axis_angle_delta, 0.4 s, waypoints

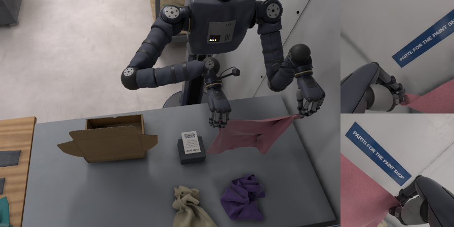R 567 -107 365, 50 -4 -86, 86 11 50, 0, tips 17 42 124, 22 52 126, 7 47 125, -13 47 122, -27 49 109. L 582 198 402, 45 4 -89, -89 -7 -46, 0, tips 16 -41 125, 23 -52 126, 4 -49 124, -12 -47 122, -27 -49 109. Base. Camera 956 -385 1196, -48 10 -87, 15 99 3

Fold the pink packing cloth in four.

right position: 0.0 0.0 0.0; rotation: -0.60 -0.34 0.72 0.1; thumb: 0.2 3.4 -1.8; index: -0.3 -2.1 -1.0; middle: -0.3 -0.9 -0.5; ring: 0.0 0.0 0.0; little: 0.0 0.0 0.0
left position: 0.0 0.0 0.0; thumb: 0.4 -3.6 -1.9; index: -0.5 2.2 -1.0; middle: 0.1 0.7 -0.4; ring: 0.0 -0.1 0.0; little: 0.0 0.0 0.0
base: 0.0 0.0 0.0
